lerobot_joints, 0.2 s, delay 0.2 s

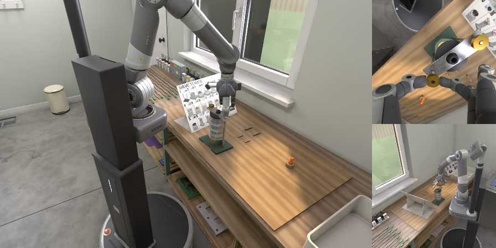R joints 72 10 35 126 -24 50 -71, 383 -271 245, 3 -6 -100, 88 48 0, 23, tips 0 -26 157, 30 108 170, 0 20 160, -30 94 176. Torso joints 804. Base. Camera -479 -742 780, 64 55 -53, 65 -76 0
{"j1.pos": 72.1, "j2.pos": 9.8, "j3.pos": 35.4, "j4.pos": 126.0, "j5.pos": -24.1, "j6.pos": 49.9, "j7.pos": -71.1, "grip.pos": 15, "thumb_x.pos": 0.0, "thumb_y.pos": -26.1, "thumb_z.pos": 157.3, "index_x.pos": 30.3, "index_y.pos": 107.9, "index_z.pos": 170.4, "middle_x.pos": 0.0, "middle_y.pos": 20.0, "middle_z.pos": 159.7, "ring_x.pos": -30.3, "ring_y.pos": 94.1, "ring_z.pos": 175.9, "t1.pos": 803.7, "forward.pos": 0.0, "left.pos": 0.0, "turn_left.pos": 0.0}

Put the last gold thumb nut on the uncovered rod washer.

{"j1.pos": 71.6, "j2.pos": 10.9, "j3.pos": 34.9, "j4.pos": 126.5, "j5.pos": -24.7, "j6.pos": 48.4, "j7.pos": -69.8, "grip.pos": 5, "thumb_x.pos": 0.0, "thumb_y.pos": -21.4, "thumb_z.pos": 155.5, "index_x.pos": 30.3, "index_y.pos": 108.5, "index_z.pos": 170.0, "middle_x.pos": 0.0, "middle_y.pos": 12.4, "middle_z.pos": 156.1, "ring_x.pos": -30.3, "ring_y.pos": 94.1, "ring_z.pos": 175.9, "t1.pos": 803.7, "forward.pos": 0.0, "left.pos": 0.0, "turn_left.pos": 0.0}
